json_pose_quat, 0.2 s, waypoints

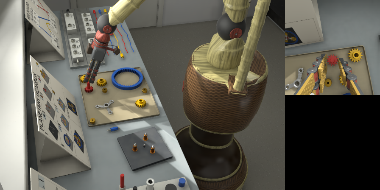R 639 193 92, 30 10 -95, 30 -95 -1, 29. Base. Camera 265 1357 1085, 8 -73 -67, -99 -14 4
{"arm": {"position": [0.639, 0.193, 0.092], "rotation": [0.028, -0.975, -0.149, -0.160], "gripper": 0.029}, "base": [0.000, 0.000, 0.000]}

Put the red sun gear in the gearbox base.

{"arm": {"position": [0.640, 0.192, 0.083], "rotation": [0.027, -0.975, -0.149, -0.161]}}
